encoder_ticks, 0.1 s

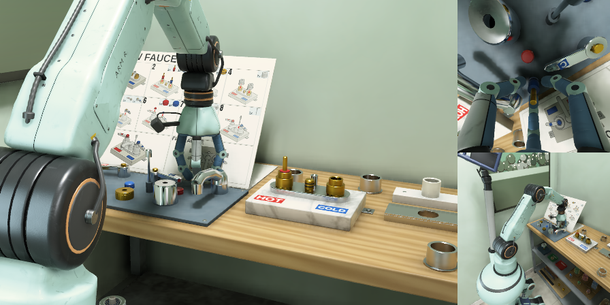R joints -18 29 84 -4 58 -9, 509 171 29, -1 -1 -100, 87 50 -1, 31, tips 0 -23 147, 21 11 146, -20 11 146. Torso joints 190. Base. Camera -411 -476 387, 82 51 -26, 53 -85 1
1838,2375,3003,2000,2707,1942,31,0,-23,147,21,11,146,-20,11,146,190,0,0,2048

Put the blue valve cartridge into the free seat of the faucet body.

1838,2374,3003,2000,2707,1942,26,0,-18,147,17,9,146,-16,9,146,191,0,0,2048
